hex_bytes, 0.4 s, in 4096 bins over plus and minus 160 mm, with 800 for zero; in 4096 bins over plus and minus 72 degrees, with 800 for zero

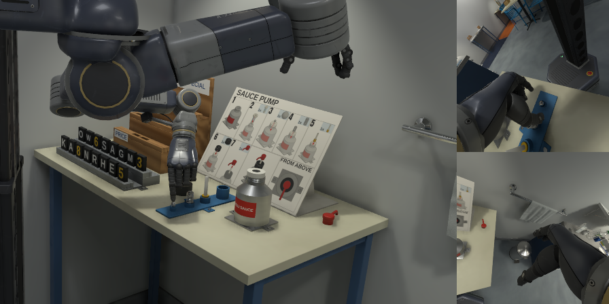R 183 154 1135, 0 100 0, 98 0 22, 96, tips 15 -12 123, 21 106 124, 4 106 125, -13 107 122, -28 104 102. L -95 529 1374, 0 100 0, -4 0 100, 38, tips 15 -10 124, 15 -83 125, 6 -43 74, -10 -41 66, -21 -39 59. Base. Camera 589, 2 29 96, 100 -8 0

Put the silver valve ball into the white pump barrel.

8007FC7FE8008008000008008008008008008008008008008008008008008008007F67FD83D800800800ACA8007B67FF800843800800800800800800800800800800800800800
